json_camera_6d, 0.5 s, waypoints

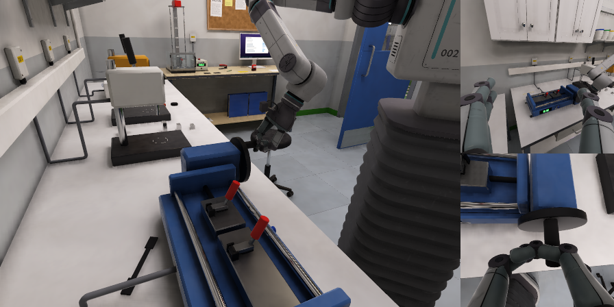R 83 -10 735, -52 79 33, -38 -55 74, 0, tips 0 5 131, 12 -20 105, -12 23 149. L 553 -129 220, -100 4 2, 0 -41 91, 126, tips 0 75 145, 12 -74 147, -12 -74 147. Camera 1316, 3 -90 -44
{"right": {"position": [0.083, -0.010, 0.735], "rotation": [-0.768, -0.258, -0.587, -0.380, -0.553, 0.741], "gripper": 0.000, "thumb": [0.000, 0.005, 0.131], "index": [0.012, -0.020, 0.105], "middle": [-0.012, 0.023, 0.149]}, "left": {"position": [0.553, -0.129, 0.220], "rotation": [-0.043, -0.911, -0.410, 0.001, -0.411, 0.912], "gripper": 0.126, "thumb": [0.000, 0.075, 0.145], "index": [0.012, -0.074, 0.147], "middle": [-0.012, -0.074, 0.147]}}

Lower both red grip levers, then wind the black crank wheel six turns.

{"right": {"position": [0.055, 0.021, 0.826], "rotation": [-0.770, -0.253, -0.585, -0.370, -0.570, 0.734], "gripper": 0.000, "thumb": [0.000, 0.018, 0.123], "index": [0.012, -0.021, 0.107], "middle": [-0.012, 0.009, 0.145]}, "left": {"position": [0.554, -0.130, 0.221], "rotation": [-0.043, -0.912, -0.409, 0.002, -0.409, 0.912], "gripper": 0.126, "thumb": [0.000, 0.075, 0.145], "index": [0.012, -0.074, 0.147], "middle": [-0.012, -0.074, 0.147]}}
